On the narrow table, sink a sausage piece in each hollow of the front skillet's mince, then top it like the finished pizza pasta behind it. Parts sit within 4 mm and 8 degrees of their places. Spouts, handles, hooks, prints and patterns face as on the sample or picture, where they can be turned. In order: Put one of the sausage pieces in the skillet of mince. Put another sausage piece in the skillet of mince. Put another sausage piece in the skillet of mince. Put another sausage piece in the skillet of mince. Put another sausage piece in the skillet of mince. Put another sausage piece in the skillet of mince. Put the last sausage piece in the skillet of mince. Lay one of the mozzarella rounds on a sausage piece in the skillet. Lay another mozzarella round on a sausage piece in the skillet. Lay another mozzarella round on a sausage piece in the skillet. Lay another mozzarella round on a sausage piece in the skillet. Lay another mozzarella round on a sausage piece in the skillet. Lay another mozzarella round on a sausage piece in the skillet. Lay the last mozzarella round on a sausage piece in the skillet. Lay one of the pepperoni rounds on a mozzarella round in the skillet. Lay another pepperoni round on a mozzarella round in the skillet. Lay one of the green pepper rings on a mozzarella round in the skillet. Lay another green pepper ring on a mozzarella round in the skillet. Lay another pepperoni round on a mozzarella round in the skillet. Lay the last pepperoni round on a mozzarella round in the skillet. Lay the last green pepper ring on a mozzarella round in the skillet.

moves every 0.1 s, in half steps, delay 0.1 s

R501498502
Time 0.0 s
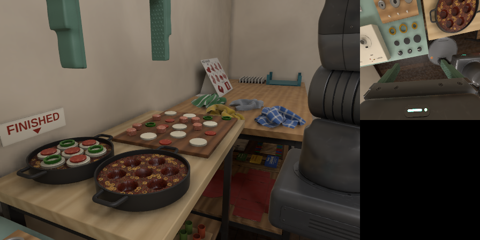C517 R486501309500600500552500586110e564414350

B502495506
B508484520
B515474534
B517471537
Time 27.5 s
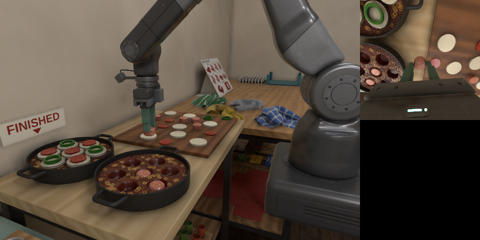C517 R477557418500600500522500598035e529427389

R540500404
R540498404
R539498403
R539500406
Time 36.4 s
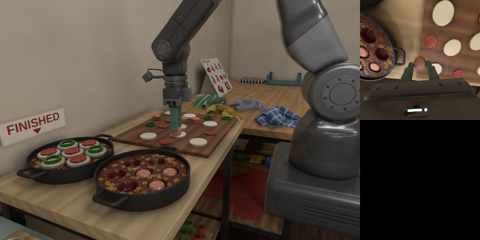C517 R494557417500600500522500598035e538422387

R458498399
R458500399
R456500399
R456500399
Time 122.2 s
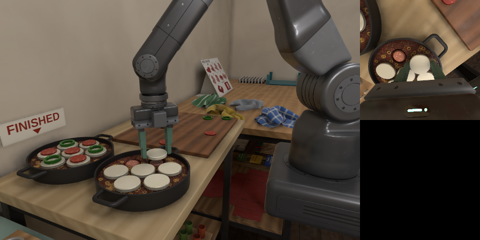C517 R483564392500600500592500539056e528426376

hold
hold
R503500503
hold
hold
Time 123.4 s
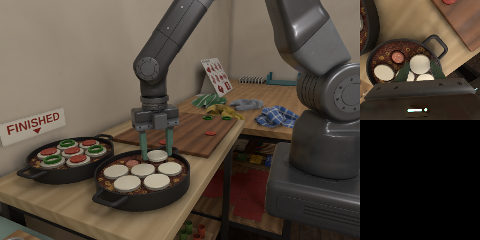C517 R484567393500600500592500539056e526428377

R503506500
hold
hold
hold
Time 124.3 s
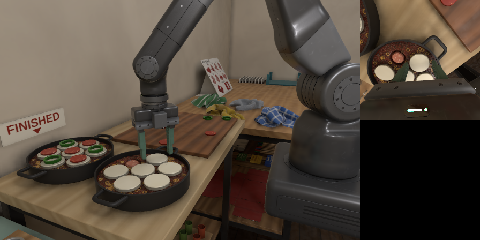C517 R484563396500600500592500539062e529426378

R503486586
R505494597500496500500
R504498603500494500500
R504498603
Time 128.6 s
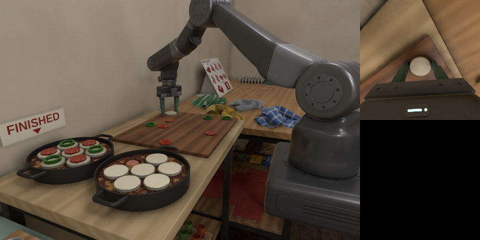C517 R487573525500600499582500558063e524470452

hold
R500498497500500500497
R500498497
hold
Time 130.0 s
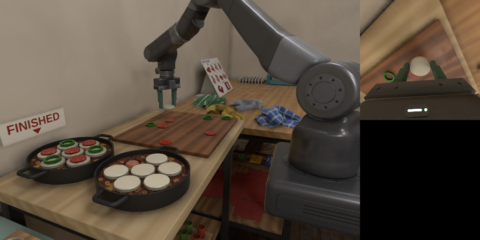C517 R484561507500600500582500558057e525452437

R486498395
R486498395
R486498395
R485498393
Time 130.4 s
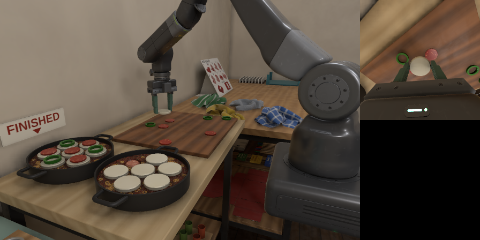C517 R481561484500600500582500558057e524443425

R485498393
R486498395
R487498396
R486498395
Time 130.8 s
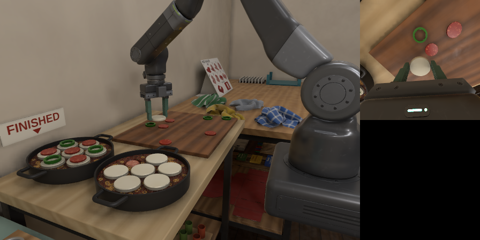C517 R477561460500600500582500558057e523436412

R486498395
R486498395
R484498396
R484498396
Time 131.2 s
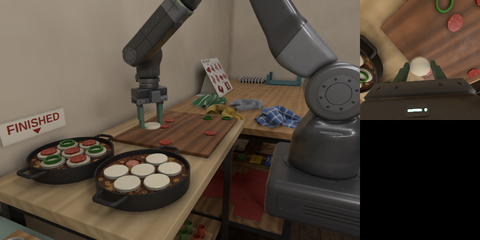C517 R473561437500600500582500558057e523433399

R487498396
R487498396
R487500396
R486500398
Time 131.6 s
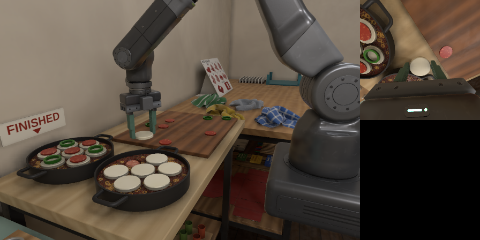C517 R470561414500600500582500558057e522430386

R486502408
R490508422
R494514445
R498516466
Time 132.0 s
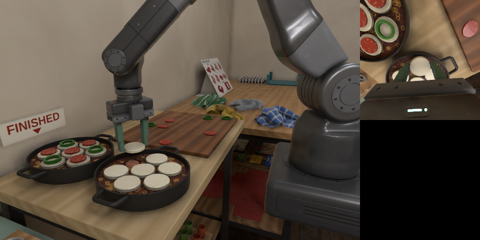C517 R467563395500600500582500558057e521431377

R501510486
hold
hold
hold
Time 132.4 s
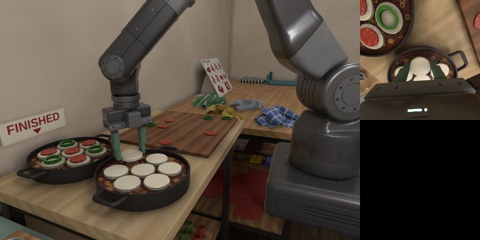C517 R466565392500600500582500558057e520432376

hold
R502498499
R503504500
R503514503
R503518503
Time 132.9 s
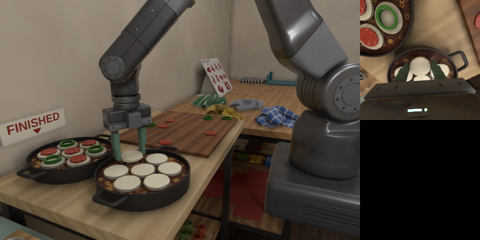C517 R466566392500600500582500558057e519433376

R501514502
R503508500500500500504
hold
hold
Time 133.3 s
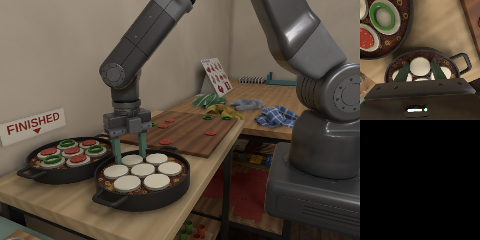C517 R467568392500600500582500558057e517434376

hold
hold
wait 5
R503500503
hold
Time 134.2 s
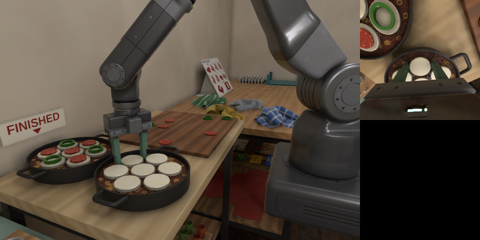C517 R467569392500600500582500558061e517434377

R504498502
hold
hold
R503484500
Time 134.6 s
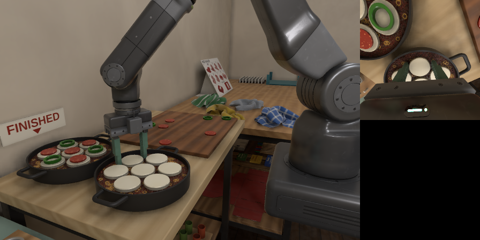C517 R467568393500600500582500558061e517434377

R504472505500500500494
R513468525500496500500
R524474548500492500500
R533484569498490501500
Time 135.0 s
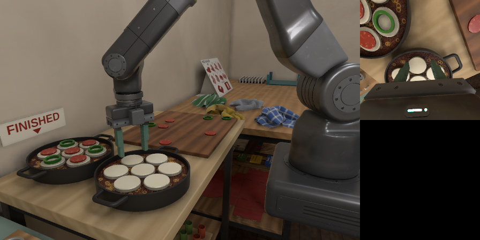C517 R469563398500600500580500560055e522430380

R541490581500488500500
R544496585500488500500
R542498585501490502500
R542500585503490500500
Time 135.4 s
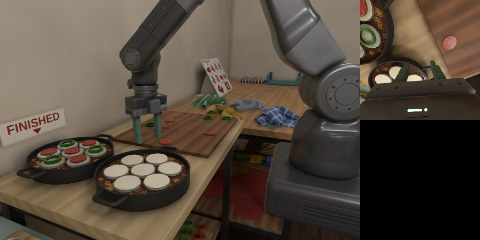C517 R478562417500600499575501567055e526428390

R542504582502488499500
R537512573500490500500
R530520558500490500500
R521524537
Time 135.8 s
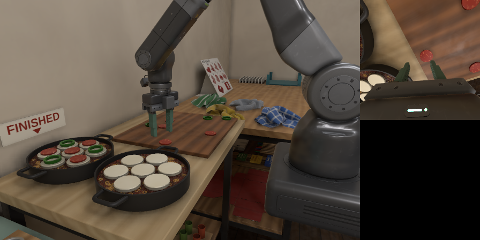C517 R486564433500600499569501573055e527430399

R511524520
R505514506
R503504500
hold
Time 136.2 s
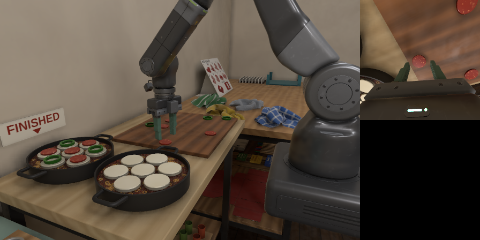C517 R487568435500600499568500573055e525432402

hold
hold
hold
R500500497
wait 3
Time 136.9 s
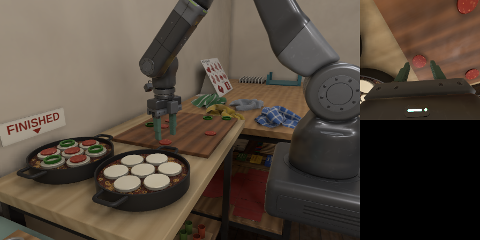C517 R487568435500600500568500573055e525432402

R500510497500500500497
R500520497
R500520497
R502514499
R502508499501500502497
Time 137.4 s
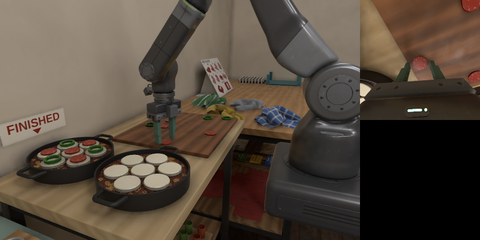C517 R487572435500600500568500573052e522434403

hold
R502498499500500500497
hold
R502498499500500500497
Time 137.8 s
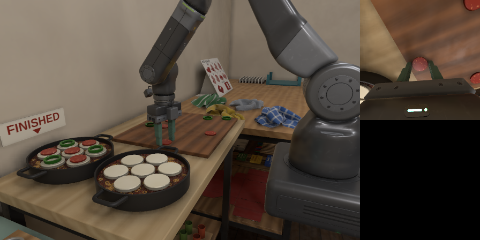C517 R487573435500600500568500573046e521434403

hold
R502498499500500500497
hold
hold
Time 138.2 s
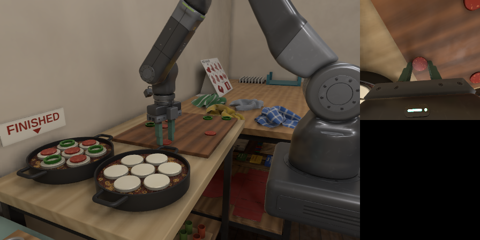C517 R487573435500600500568500573041e522434403

hold
R503500500
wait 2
R502484499
R500468497
R499452486
R496446467
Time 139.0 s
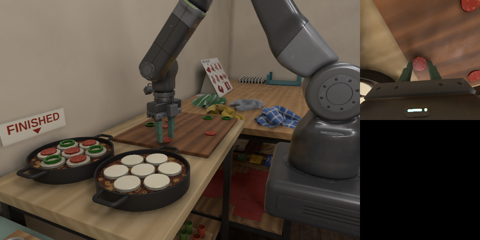C517 R487568434500600500568500573041e526431400

R492454440
R487470418
R485484406
R485494403
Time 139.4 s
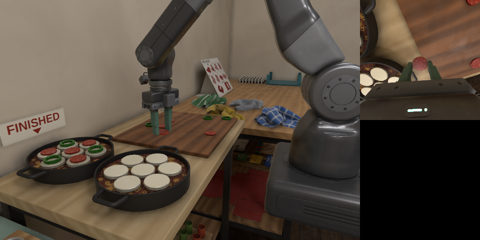C517 R484560420500600500568500573041e530426389

R486498405
R486500405
R485500403
R485500406
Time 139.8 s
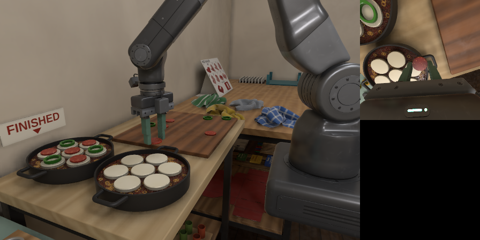C517 R480559398500600500568499573041e530425378

R487502415
R490506428
R494510448
R496514470
